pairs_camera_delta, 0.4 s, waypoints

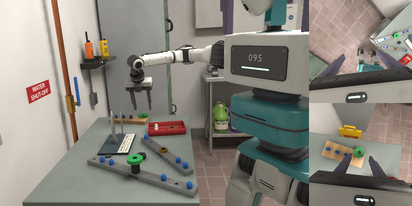R -62 21 1327, 11 80 59, 99 -5 -12, 68. L 196 -138 457, 6 96 28, -72 -15 67, 128. Base. Camera 459, -6 -96 -27

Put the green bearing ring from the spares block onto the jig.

R: position x=+0 y=+39 z=+37 rotation rx=+0.2 ry=-1.2 rz=+0.6 | L: position x=+0 y=+0 z=+0 | base forward=+0 left=+0 turn_left=+0.0
